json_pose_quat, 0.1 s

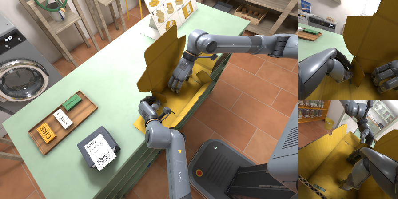R 505 -57 18, 0 0 -100, 2 100 0, 69, tips 17 3 123, 27 90 124, 6 88 124, -16 90 121. L 542 105 42, 15 -80 -59, -98 -19 1, 6, tips 16 -35 123, 24 -57 125, 6 -57 124, -13 -57 121. Base. Camera 310 339 646, 37 -32 -87, -75 -65 -8
{"right": {"position": [0.505, -0.057, 0.018], "rotation": [0.001, -0.011, -1.000, -0.001], "gripper": 0.069, "thumb": [0.017, 0.003, 0.123], "index": [0.027, 0.090, 0.124], "middle": [0.006, 0.088, 0.124], "ring": [-0.016, 0.090, 0.121]}, "left": {"position": [0.542, 0.105, 0.042], "rotation": [0.293, 0.689, -0.563, 0.349], "gripper": 0.006, "thumb": [0.016, -0.035, 0.123], "index": [0.024, -0.057, 0.125], "middle": [0.006, -0.057, 0.124], "ring": [-0.013, -0.057, 0.121]}, "base": [0.000, 0.000, 0.000]}

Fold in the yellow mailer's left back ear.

{"right": {"position": [0.505, -0.061, 0.000], "rotation": [0.009, -0.012, -1.000, 0.005], "thumb": [0.016, 0.005, 0.124], "index": [0.027, 0.090, 0.125], "middle": [0.006, 0.090, 0.125]}, "left": {"position": [0.538, 0.068, 0.040], "rotation": [0.276, 0.714, -0.529, 0.366], "gripper": 0.007, "thumb": [0.017, -0.035, 0.123], "ring": [-0.014, -0.057, 0.121]}}
